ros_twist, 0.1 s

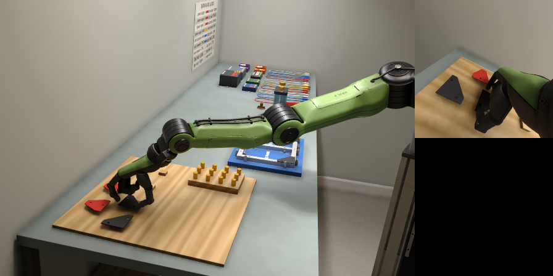R 630 -624 25, 16 6 -99, 33 -95 0, 35, tips 15 12 111, 15 82 112, 6 44 74, -10 40 67. Base. Camera 1316 69 592, -77 -53 -36, -58 81 7

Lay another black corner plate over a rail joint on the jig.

twist: {linear: {x: 0.001, y: -0.002, z: -0.008}, angular: {x: 0.00, y: 0.00, z: 0.00}}
gripper: {position: 0.035}
thumb: {thumb_x: 0.000, thumb_y: 0.000, thumb_z: 0.000}
index: {index_x: 0.000, index_y: 0.000, index_z: 0.000}
middle: {middle_x: 0.000, middle_y: 0.000, middle_z: 0.000}
ring: {ring_x: 0.000, ring_y: 0.000, ring_z: 0.000}
cmd_vel: {linear: {x: 0.000, y: 0.000}, angular: {z: 0.00}}
